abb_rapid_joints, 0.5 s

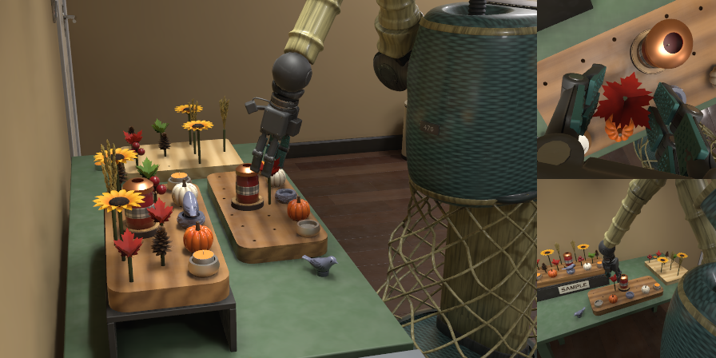R joints 156 -13 11 119 -15 -33 93, 636 -117 174, 10 -24 -97, -91 -42 1, 55. Torso joints 555. Camera 1636 1154 746, -58 -73 -35, -79 62 0
MoveAbsJ [156.1,-12.8,11.3,119.3,-15.1,-33.4,93.2], vmax, fine, tool0;
g_MoveTo 55.4;
Set_torso [554.6];

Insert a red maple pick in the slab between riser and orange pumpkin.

MoveAbsJ [155.5,-13.3,11.4,120.5,-17.2,-30.3,96.1], vmax, fine, tool0;
g_MoveTo 45.9;
